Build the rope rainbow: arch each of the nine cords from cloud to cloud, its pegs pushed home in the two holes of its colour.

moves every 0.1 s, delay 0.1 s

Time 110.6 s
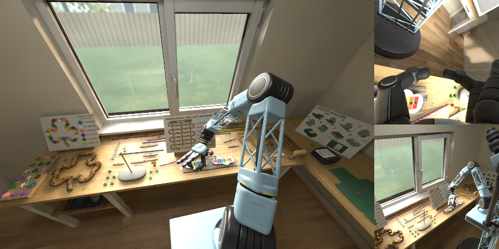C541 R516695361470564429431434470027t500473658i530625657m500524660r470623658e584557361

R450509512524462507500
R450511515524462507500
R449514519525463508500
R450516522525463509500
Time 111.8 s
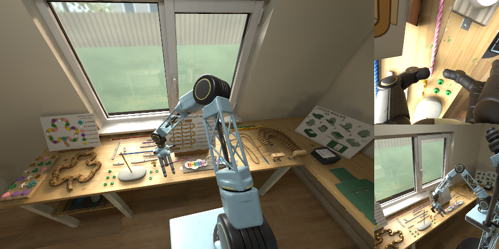C541 R462717389503600492542492410027t500473658i530625657m500524660r470623659e531559366

R499504504
hold
hold
hold
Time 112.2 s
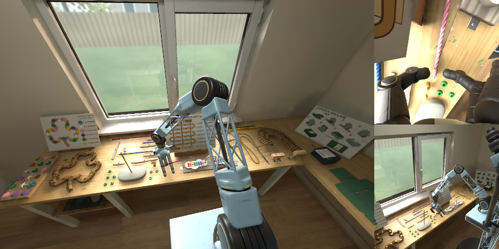C541 R462718390502600493542493410027t500473658i530625657m500524660r470623659e530561368

hold
R500504499t500503500m500496500r500502498
R499509498t500501500i500499501m500497499
R498514498501500499500t500506498i500495504m500490496r500499501
R498517498t500502500i500500501m500498500r500503498
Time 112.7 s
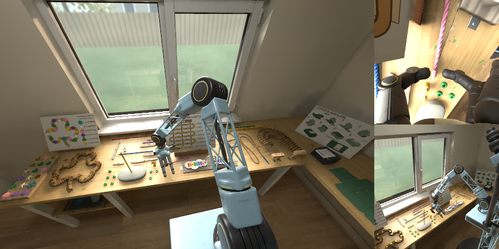C541 R461720390502600493542493410023t500475658i530625657m500522660r470622659e529562368

R499517498t500502499m500497499r500502498
R500515499t500505498i500496503m500492497r500499501
R500511499t500501500i500502499m500502501r500502498
R500507499t500500501r500504497
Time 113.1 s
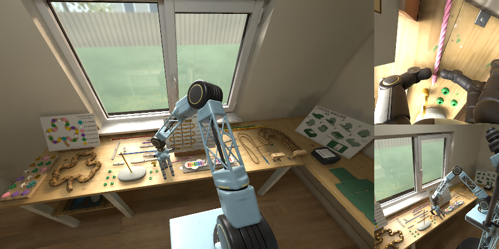C541 R461727389503600494542493409015t500478657i530623658m500516658r470622660e525566370

hold
R501501500t500498502
Rr500501499
Rt500497502
